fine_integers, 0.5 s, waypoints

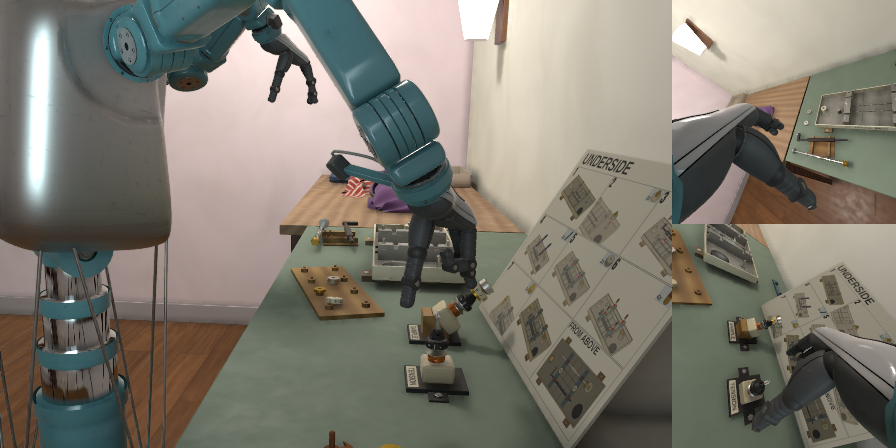R 158 -727 120, 0 0 -100, 100 -7 0, 70, tips 15 -11 124, 15 105 124, 7 43 74. L 464 -91 347, 0 0 -100, -100 0 0, 96, tips 15 12 123, 21 -106 124, 4 -106 125. Base. Camera -416 -1132 332, 69 70 -19, 72 -70 2
15820,-72741,12040,-22950,-21421,-46,6983,1533,-1068,12352,1500,10513,12387,655,4317,7389,46393,-9114,34734,22227,-22192,-9,9600,1519,1197,12310,2119,-10568,12423,408,-10622,12529,0,0,0

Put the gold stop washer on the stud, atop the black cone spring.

17013,-69123,12058,-22949,-21420,-47,4977,1548,443,12271,1506,9381,12599,653,4318,7401,46394,-9115,34732,22227,-22192,-9,9600,1519,1197,12310,2119,-10568,12423,408,-10622,12529,-12,22,-2
